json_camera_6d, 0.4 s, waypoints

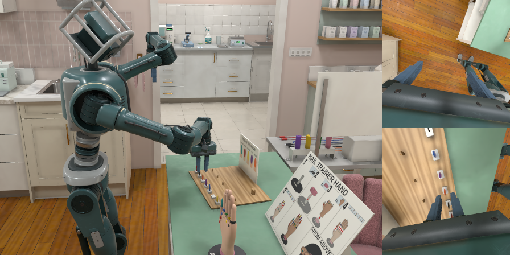R 49 183 1664, -2 94 34, -96 7 -26, 22. L -202 -269 2021, -1 94 34, 16 33 -93, 110. Base. Camera 801, 1 -94 -33
{"right": {"position": [0.049, 0.183, 1.664], "rotation": [0.268, 0.328, -0.906, -0.963, 0.072, -0.259], "gripper": 0.022}, "left": {"position": [-0.202, -0.269, 2.021], "rotation": [0.988, -0.042, 0.152, 0.157, 0.333, -0.930], "gripper": 0.110}, "base": [0.000, 0.000, 0.000]}

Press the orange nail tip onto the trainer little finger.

{"right": {"position": [0.052, 0.207, 1.673], "rotation": [0.276, 0.330, -0.903, -0.961, 0.086, -0.263], "gripper": 0.022}, "left": {"position": [-0.202, -0.269, 2.021], "rotation": [0.988, -0.042, 0.152, 0.157, 0.333, -0.930], "gripper": 0.110}, "base": [0.000, 0.000, 0.001]}
